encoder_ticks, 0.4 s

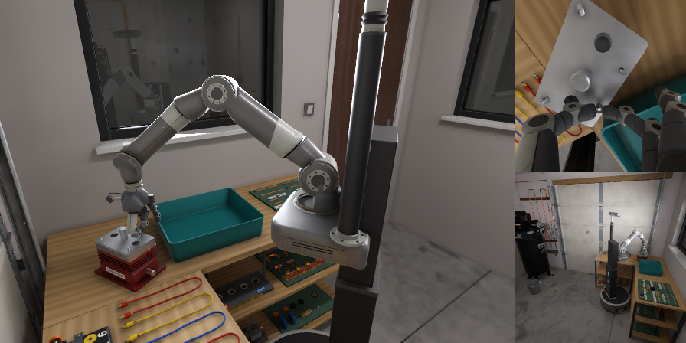R joints -12 46 5 85 -20 58 71, 665 175 157, 0 0 -100, 39 -92 0, 7, tips 0 -18 158, 30 101 173, 0 13 160, -30 100 173. Torso joints 833. Base. Camera -109 867 753, 37 -86 -35, -92 -40 0
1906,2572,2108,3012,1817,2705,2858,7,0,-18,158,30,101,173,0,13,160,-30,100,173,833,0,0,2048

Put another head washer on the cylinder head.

1905,2582,2107,3012,1820,2692,2862,0,0,-15,156,30,100,173,0,10,159,-30,100,173,833,0,0,2048
